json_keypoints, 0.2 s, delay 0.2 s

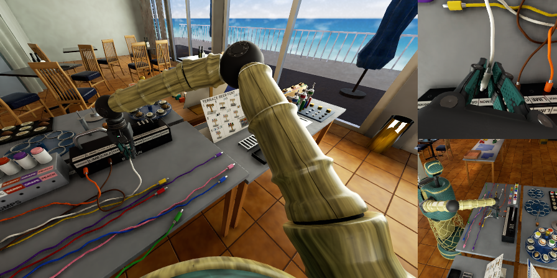R 709 221 943, -1 -1 -100, -6 100 0, 16. Base. Camera 134 -19 1428, 76 -18 -62, -22 -97 0
{"arm": {"points": [710.2, 221.3, 1062.9, 710.1, 202.9, 943.0, 708.0, 238.4, 942.8]}, "base": [0.0, 0.0, 0.000]}

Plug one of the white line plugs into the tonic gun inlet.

{"arm": {"points": [727.2, 266.9, 1025.5, 730.4, 257.0, 905.6, 723.4, 275.7, 905.5]}}
